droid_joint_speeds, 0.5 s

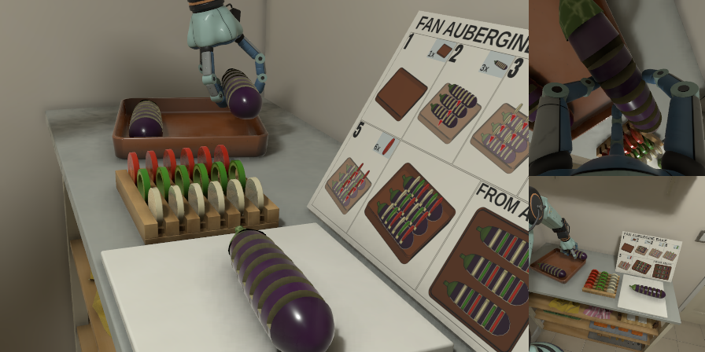R joints -15 39 84 -13 37 97, 609 132 95, 25 -5 -97, 28 -95 12, 61, tips 0 -33 145, 42 23 146, -30 17 146. Torso joints 289. Base. Camera 246 -970 346, 34 88 -33, 93 -36 2

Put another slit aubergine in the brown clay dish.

[-0.15, 0.14, -0.19, -0.06, 0.09, 0.22, 0.68, 0.000, 0.000, 0.000, -0.001, 0.004, 0.000, 0.000, 0.000, 0.000, 0.000, 0.000, 0.000, 0.000]
